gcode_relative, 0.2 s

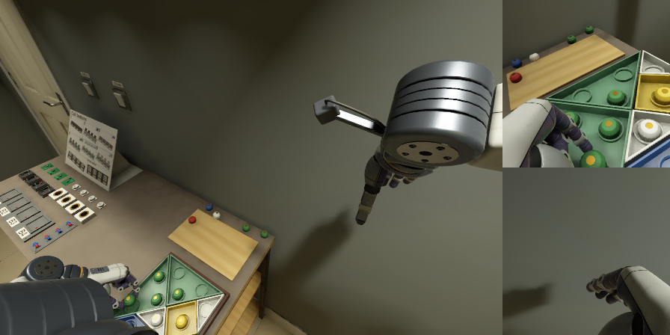R 469 5 467, 0 0 -100, 100 -9 0, 96, tips 15 -12 123, 21 106 124, 4 106 125, -13 107 122, -28 104 102. L 169 481 64, -6 -37 -93, -98 17 -1, 15, tips 16 -25 124, 15 -65 125, 7 -45 63, -10 -43 56, -22 -42 51. Base. Camera 124 44 750, 67 40 -62, 51 -86 0

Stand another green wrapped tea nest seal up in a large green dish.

T2 G91 G1 X-1.4 Y0.1 Z-0.6 A0.0 B0.0 C0.0 S0.0
T2 M100 (thumb) -0.2 -2.4 -0.1
T2 M100 (index) 0.5 2.0 -0.3
T2 M100 (middle) 0.0 -0.2 1.2
T2 M100 (ring) 0.1 1.2 1.1
T2 M100 (little) 0.7 1.0 1.0
